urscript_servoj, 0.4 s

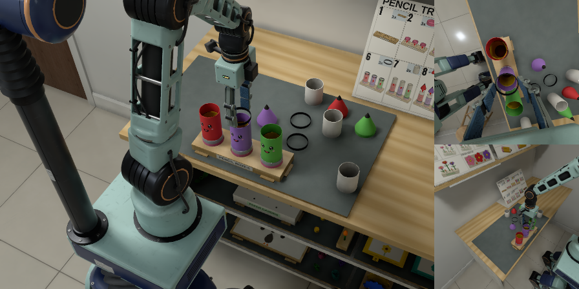R joints 15 9 18 128 -4 44 -84, 383 16 176, -1 0 -100, 100 0 -1, 58. Torso joints 340. Base. Camera -486 -511 1189, 55 38 -74, 50 -86 -8
servoj([0.2540, 0.1596, 0.3183, 2.2268, -0.0674, 0.7703, -1.4650])
rq_move(147)
set_torso([0.340])
set_base([0.000, 0.000, 0.0000])

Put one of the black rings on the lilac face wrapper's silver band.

servoj([0.2512, 0.1717, 0.3164, 2.2334, -0.0741, 0.7512, -1.4589])
rq_move(154)
